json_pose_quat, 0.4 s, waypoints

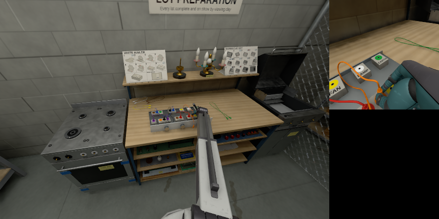R 852 -339 64, 49 37 -78, 45 -88 -14, 0, tips 18 41 120, 16 61 122, 7 33 70, -8 29 64, -17 31 57. Base. Camera 37 150 826, 77 -18 -61, -23 -97 0
{"arm": {"position": [0.852, -0.339, 0.064], "rotation": [0.138, -0.923, -0.201, -0.298], "gripper": 0.000, "thumb": [0.018, 0.041, 0.120], "index": [0.016, 0.061, 0.122], "middle": [0.007, 0.033, 0.070], "ring": [-0.008, 0.029, 0.064], "little": [-0.017, 0.031, 0.057]}, "base": [0.000, 0.000, 0.000]}

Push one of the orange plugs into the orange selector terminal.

{"arm": {"position": [0.852, -0.337, 0.054], "rotation": [0.139, -0.924, -0.201, -0.294], "thumb": [0.018, 0.062, 0.110], "index": [0.021, 0.034, 0.112], "middle": [0.007, 0.033, 0.071], "ring": [-0.008, 0.029, 0.063], "little": [-0.016, 0.031, 0.058]}}
